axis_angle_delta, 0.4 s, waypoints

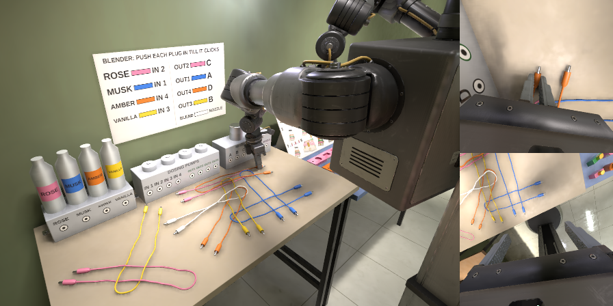R 315 36 312, 0 0 -100, 0 -100 0, 110. L 614 55 14, -4 -18 -98, -98 20 0, 12. Camera -246 603 590, 81 -38 -45, -44 -90 -2

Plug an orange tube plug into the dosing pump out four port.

left position: -0.2 2.0 7.0; rotation: -0.01 0.10 0.99 17.5; gripper: 0.0
